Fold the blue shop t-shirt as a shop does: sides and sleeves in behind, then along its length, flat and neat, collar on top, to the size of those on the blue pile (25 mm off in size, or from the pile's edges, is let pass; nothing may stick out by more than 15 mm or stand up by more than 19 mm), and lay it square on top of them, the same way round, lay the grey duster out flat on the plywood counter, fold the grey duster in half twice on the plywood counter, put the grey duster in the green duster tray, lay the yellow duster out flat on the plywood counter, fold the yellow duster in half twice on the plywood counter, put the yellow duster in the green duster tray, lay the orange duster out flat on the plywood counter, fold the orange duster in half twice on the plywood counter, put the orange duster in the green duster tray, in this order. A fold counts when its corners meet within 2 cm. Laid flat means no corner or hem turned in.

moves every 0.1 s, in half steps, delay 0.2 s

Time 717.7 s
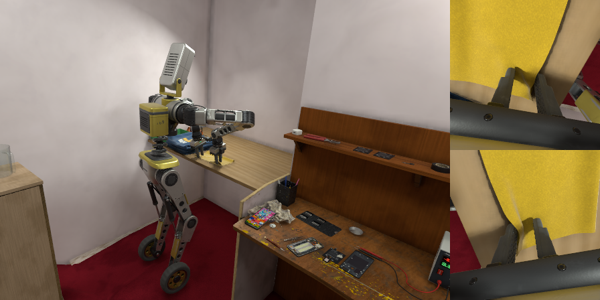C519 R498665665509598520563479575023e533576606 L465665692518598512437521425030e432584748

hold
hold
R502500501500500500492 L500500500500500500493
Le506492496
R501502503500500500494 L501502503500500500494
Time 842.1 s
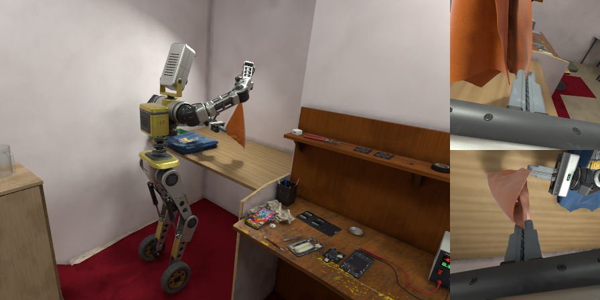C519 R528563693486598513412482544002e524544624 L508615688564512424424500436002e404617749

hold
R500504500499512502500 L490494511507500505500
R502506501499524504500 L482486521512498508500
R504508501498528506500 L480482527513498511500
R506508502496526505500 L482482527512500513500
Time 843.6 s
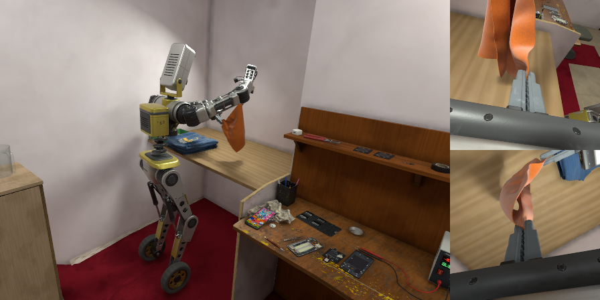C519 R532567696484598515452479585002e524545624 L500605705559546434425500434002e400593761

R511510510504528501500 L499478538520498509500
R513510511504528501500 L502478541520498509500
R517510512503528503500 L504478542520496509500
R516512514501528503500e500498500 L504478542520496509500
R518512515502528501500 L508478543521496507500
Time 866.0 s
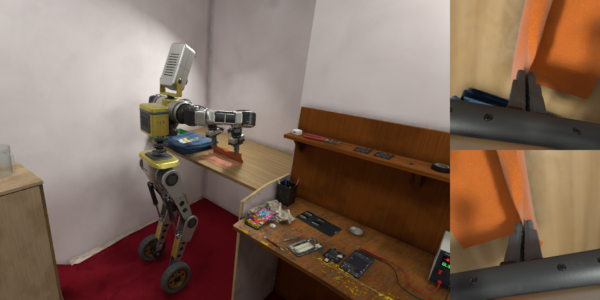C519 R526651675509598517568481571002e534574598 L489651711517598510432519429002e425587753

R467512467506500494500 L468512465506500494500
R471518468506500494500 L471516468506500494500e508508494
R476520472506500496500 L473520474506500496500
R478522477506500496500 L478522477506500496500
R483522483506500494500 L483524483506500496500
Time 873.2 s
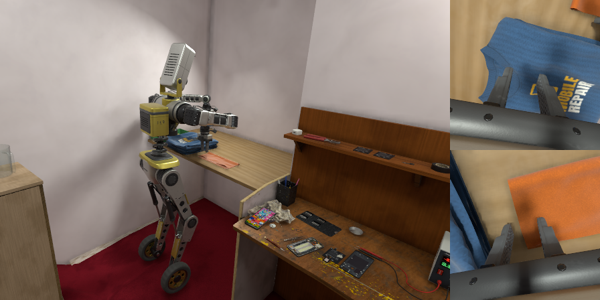C519 R471661706503600497573495432036e513591653 L472627755507600498431503428036e396576763

R502518501
R500518500
R500518500
R500514500
R500510500
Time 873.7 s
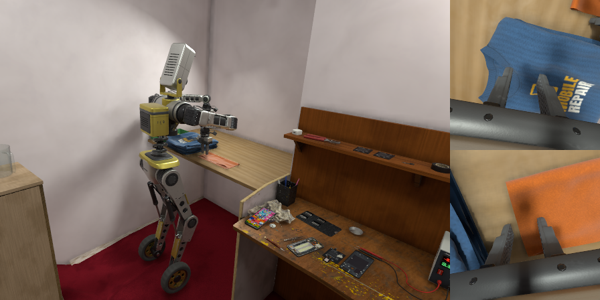C519 R471666706503600497573495432036e513593653 L472627755507600498431503428036e396576763

hold
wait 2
R500504500
R500504500500502500496
R503504499
R504504495500500500493
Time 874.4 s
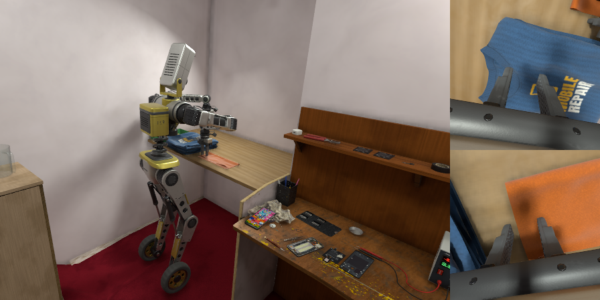C519 R471668706503600497573495432036e512594652 L472627755507600498431503428036e396576763

R506504494
R506504494500500500494
R507504492
R507504492500500500493
R506504494
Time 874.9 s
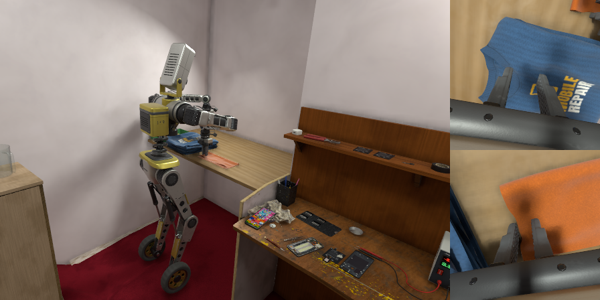C519 R472667705503600497573496432020e513594652 L471627755507600498431503428036e396576763

R508506494500500500495
R509506493
R508506494498500499497
R506506496
R503506497
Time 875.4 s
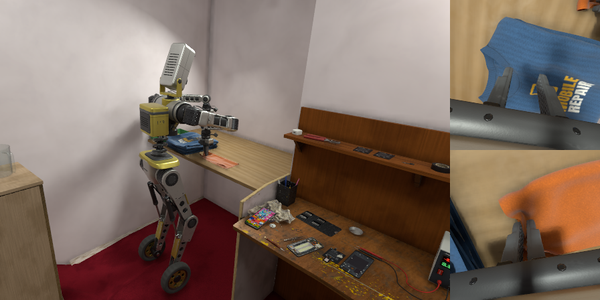C519 R474667704503600498573496432007e515594650 L471627755507600498431503428036e396576763

hold
hold
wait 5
R503498497501500503500
R504490495
R504482495503500503500
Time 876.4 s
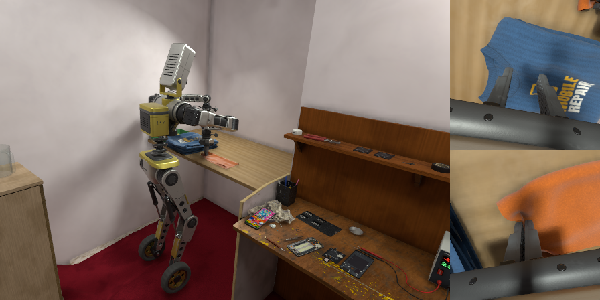C519 R474667704503600497573496432003e515594650 L471627755507600498431503428036e396576763

R506478496503500503500
R506476494505500504500e519480483
R510474491504502506500
R514474486504500506504
R519472483504500506500
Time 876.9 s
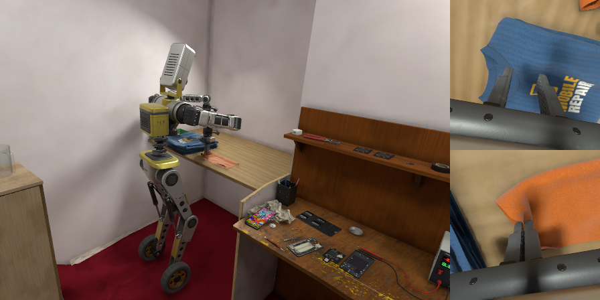C519 R476662702500600501573501432003e518591646 L472627755507600498431503428036e396576763

R517478483504500506497
R510490491
R503498499500500500504
hold
hold
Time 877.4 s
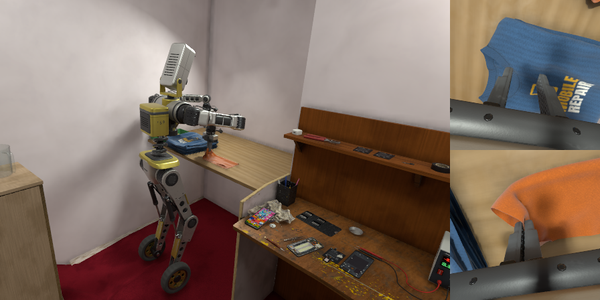C519 R479657698495600504573506432002e524589639 L472627755507600498431503428036e396576763

hold
R500500500500500500495
hold
hold
R506494494502500501500
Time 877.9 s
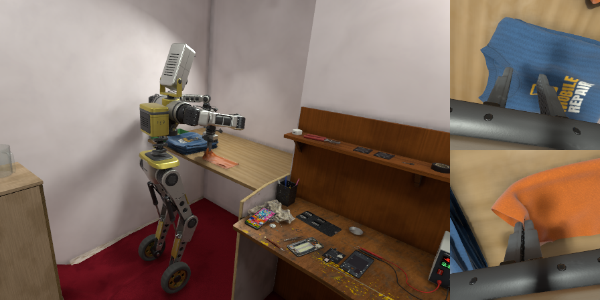C519 R479657699496600504573506432002e523588639 L472627755507600498431503428036e396576763

R513488488503500503500
R519484483504500506500
R520484480504500506500
R526482475502500505500
R526482473502500505500
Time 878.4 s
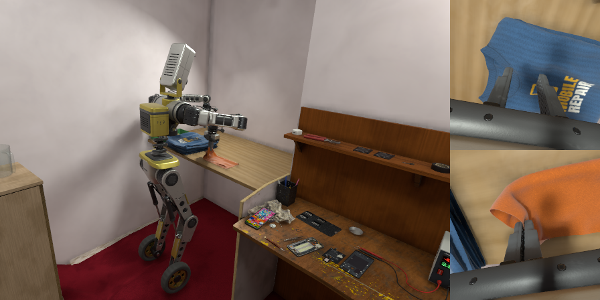C519 R482654696493600507573510432002e526588635 L472627755507600498431503428036e396576763

R519488483503500503500
R506496494
hold
hold
hold
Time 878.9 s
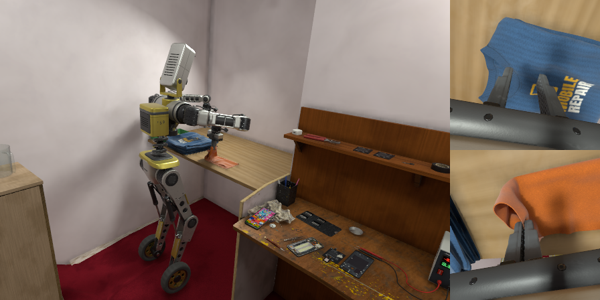C519 R486651691490599509572513432002e530586626 L472627755507600498431503428036e396576763

R510488491501500503500
R520478480504500506500
R526476475506500506500
R526478475506500506500
R528482474504500506500
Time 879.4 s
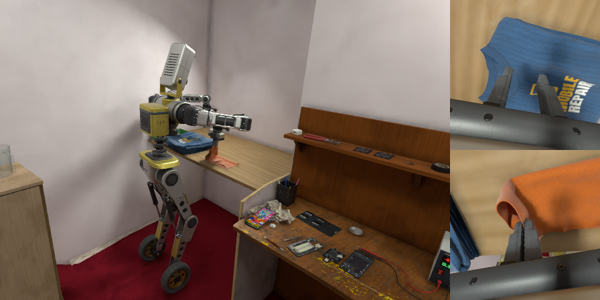C519 R489648689488599511572517433002e531585622 L472627755507600498431503428036e396576763

R529486472506500506500
R531492473506500506500
R532496471506500506500e504496442
R532500471506500508500e501496443
R532504469506500508500e499496444
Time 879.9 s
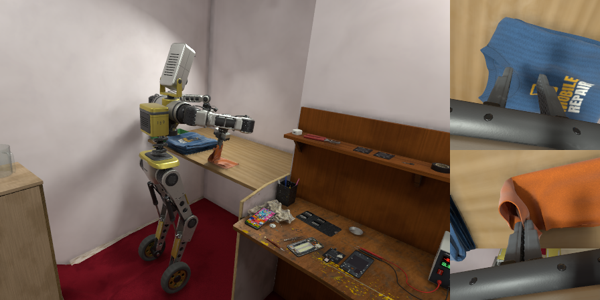C519 R497644681482597517571524434002e533584607 L472627755507600498431503428036e396576763

R532512471506500506500e496504446
R529516472506500506500
R517512483
R506504494
R500500500
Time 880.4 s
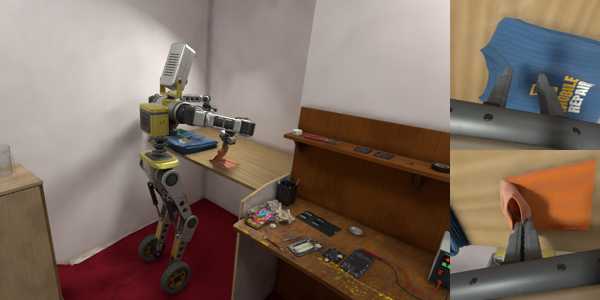C519 R505647673476595522569533435002e532584592 L472627755507600498431503428036e396576763

hold
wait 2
R508510490502500501500
R517520481503500503500
R521524478504500506500
R519522481504500506500
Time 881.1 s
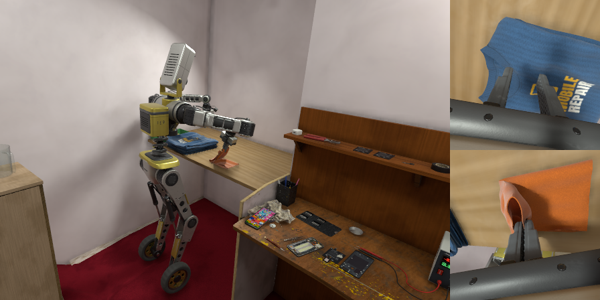C519 R506647672476594523569533436002e532585590 L472627755507600498431503428036e396576763

R517522483503500503500
R516522484503500503500
R513522488
R512520489503500503500
R510520491
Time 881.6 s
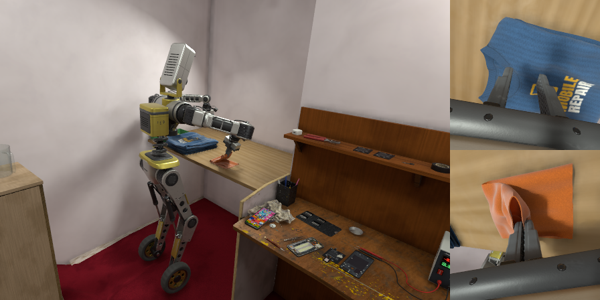C519 R511654667472593526568538437002e530587583 L472627755507600498431503428036e396576763

R508520490504500501500
R506512494502500501500
hold
R499500502
hold
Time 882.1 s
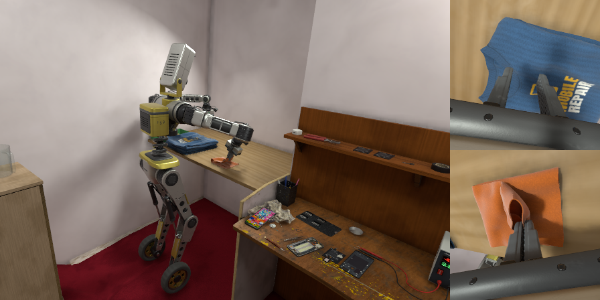C519 R513659665471591528567541438002e529589580 L472627755507600498431503428036e396576763

hold
hold
R503502497
R508504494
R506504496
hold
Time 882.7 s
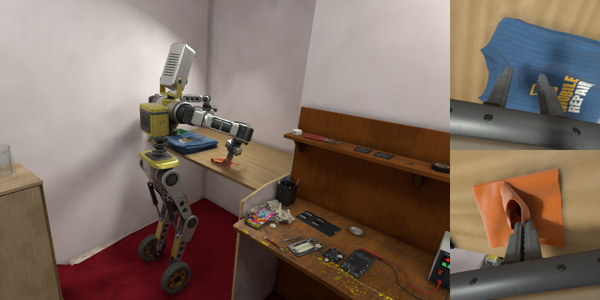C519 R513659665471591528567540438002e529589580 L472627755507600498431503428036e396576763

hold
R506500494500500500522
R513500488500500500534
R515500486
R515500488
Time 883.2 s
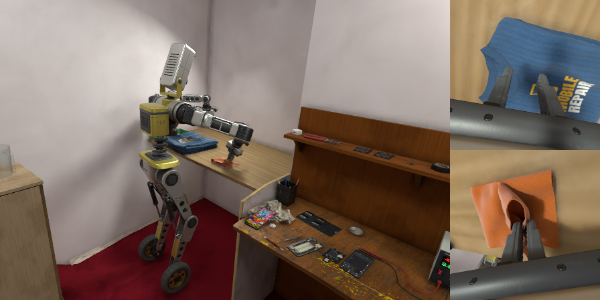C519 R515659663471592528567540438023e529589579 L472627755507600498431503428036e396576763

R509500493
R503500497
hold
hold
R509504493
R517506483
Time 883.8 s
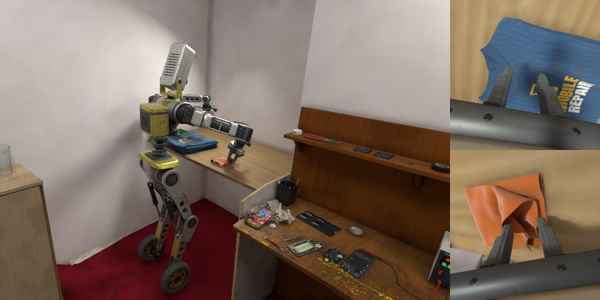C519 R517659661471591528567540438036e528588577 L472627755507600498431503428036e396576763

R520506480
R520504480
R521502482
R521500484500498500500
R519498483505488493500
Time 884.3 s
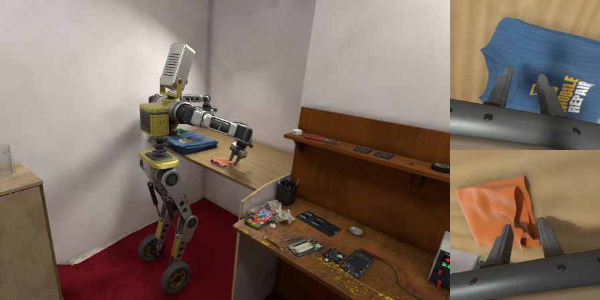C519 R521661657471591528567540438036e527588574 L472627755507600498431503428036e396576763

R520496486509478486500
R519490488510472482500
R521486488510472482500
R522482491510472482500
R522480493510474482500
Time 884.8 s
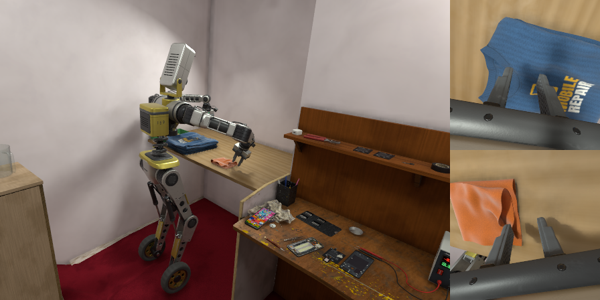C519 R527660653474592529578537450036e525586570 L472627755507600498431503428036e396576763

R512486496506484489500
R504496499
hold
hold
R494502500502506511500
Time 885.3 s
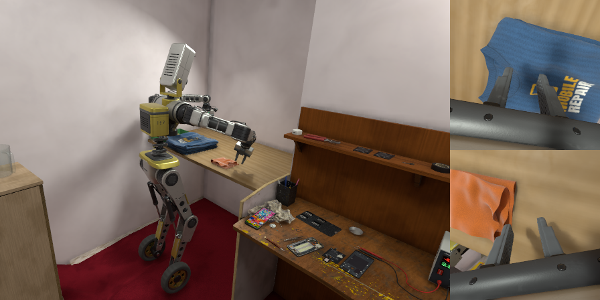C519 R531656651480593531590530467036e524585567 L472627755507600498431503428036e396576763

R487502500504512525497e500498500
R485504499505514529500
R485506501505514529500
R482508502503514529500
R482506504503514529500
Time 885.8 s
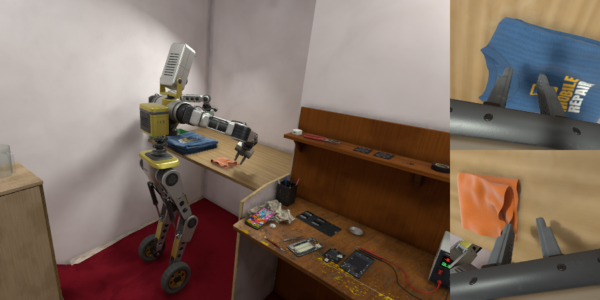C519 R529656651469588535582544462033e524585567 L472627755507600498431503428036e396576763

R480510503506512525500
R482512504505512521497
R479516505506512519500
R478516507506512519500
R478514507506512519500
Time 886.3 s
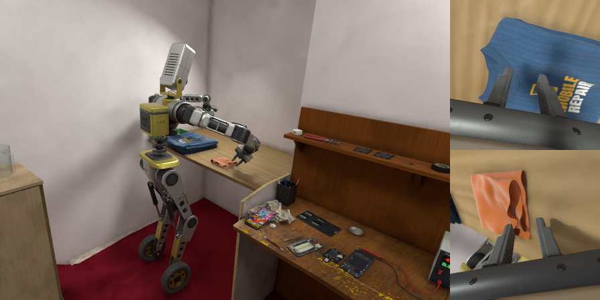C519 R524659652453577543563563455030e523588568 L472627755507600498431503428036e396576763

R481510510505510517500
R483508513503506510500
R485504514
R486502514
R487502512
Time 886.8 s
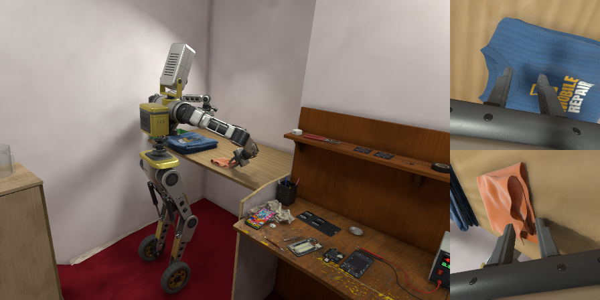C519 R518662655447567551549574453030e523591568 L472627755507600498431503428036e396576763

hold
R497500501
hold
hold
R500498500
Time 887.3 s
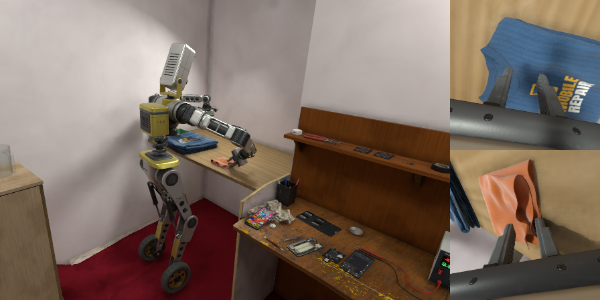C519 R516663657447567552548574453030e523592569 L472627755507600498431503428036e396576763

R500496500
R498496499
R497498501
R497500503
R494500506
R491500507
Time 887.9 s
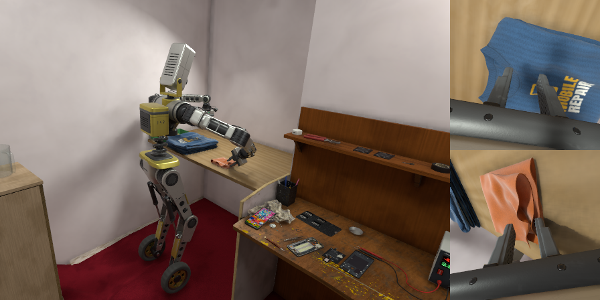C519 R516662657447567552549574453030e523592569 L472627755507600498431503428036e396576763

R491500507
R494500506
hold
R500500500
hold
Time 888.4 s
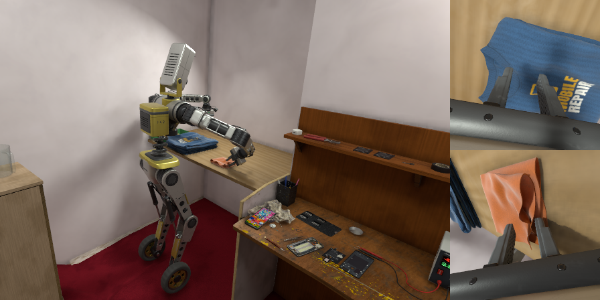C519 R514662659447567551548574453030e524592569 L472627755507600498431503428036e396576763

hold
R497500497
R492500493
R491500490
R491500490
R491500490
R491500490
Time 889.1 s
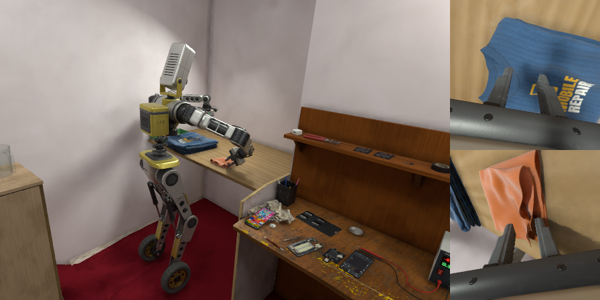C519 R512662657447567552549574453030e523591568 L472627755507600498431503428036e396576763

R493500491
R493500491
hold
hold
R500500500
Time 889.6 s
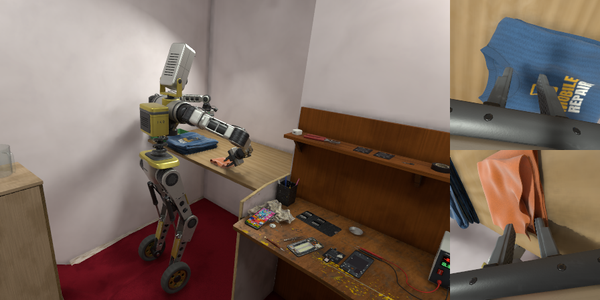C519 R510662655447567551548574453030e522591566 L472627755507600498431503428036e396576763

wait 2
R498498499
R498496499
R498494499
R498494499
R497494501
R497496501
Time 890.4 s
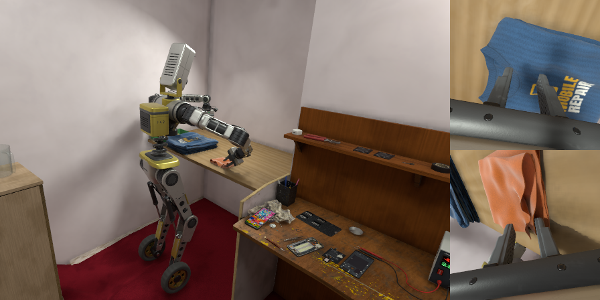C519 R509661655447567552548574453030e522590565 L472627755507600498431503428036e396576763

R498498499
hold
hold
R503502499
R504506499
R507506498
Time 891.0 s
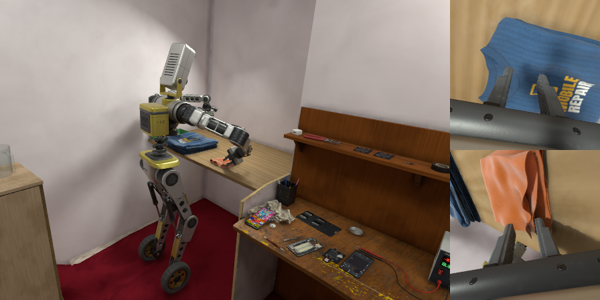C519 R509660655447567552549574453030e521590565 L472627755507600498431503428036e396576763

R508504494
R513502488
R514500484
R514500484
R512500485
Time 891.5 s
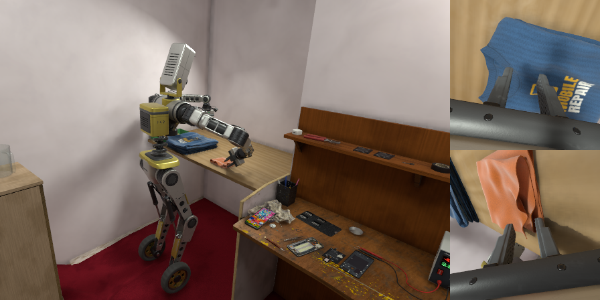C519 R512661653447567552548574453030e521590565 L472627755507600498431503428036e396576763

R503500486499510502500
R492500487499520502500
R483500483500524500500
R480500480501524498500
R481500483500526500500
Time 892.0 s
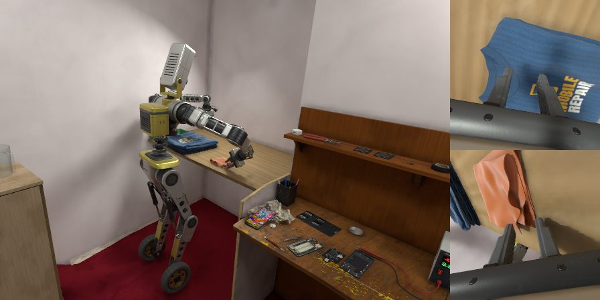C519 R512661649452567556543574449030e519588560 L472627755507600498431503428036e396576763

R484500486502526501500
R484500490502522501500
R485502495500520500500
R483504500500522500500
R482504504500522500500
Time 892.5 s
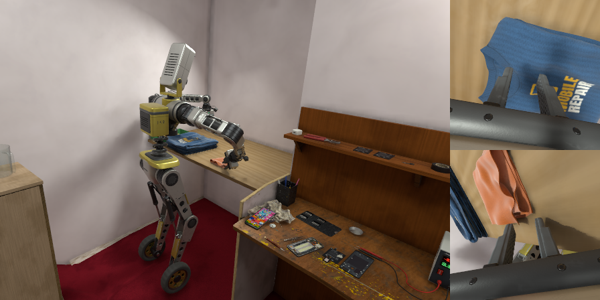C519 R507661645466567566531574441030e513583552 L472627755507600498431503428036e396576763

R483504507500520500500
R484504509500520500500
R489502507
R495500502500504500500
hold
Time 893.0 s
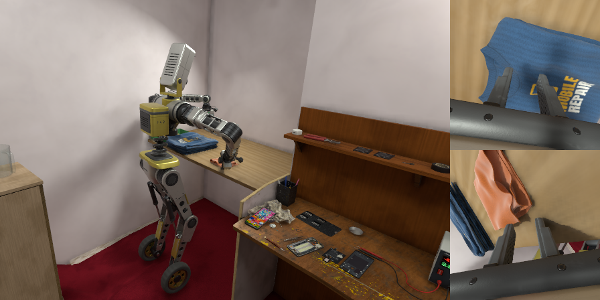C519 R503663647479567571519574436030e511582550 L472627755507600498431503428036e396576763

R500500500
hold
hold
R500500506
R499500515
R498502516
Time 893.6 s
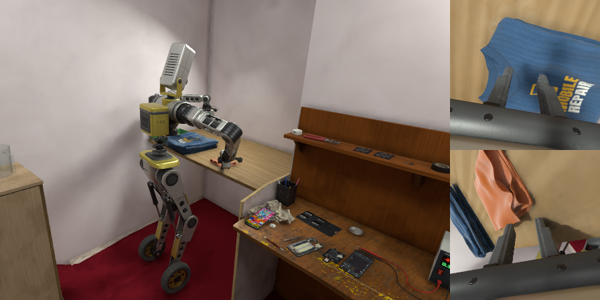C519 R503662647480567571519574436030e511582550 L472627755507600498431503428036e396576763

R498502516500500500497
R499500515
R497500514
R497500514
R495500513
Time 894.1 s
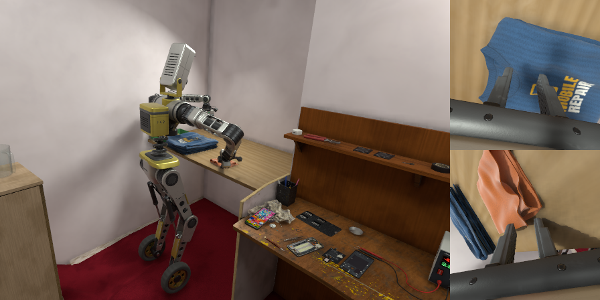C519 R502663652480567571519574436027e514584553 L472627755507600498431503428036e396576763

R496500511
R496502511
hold
hold
hold
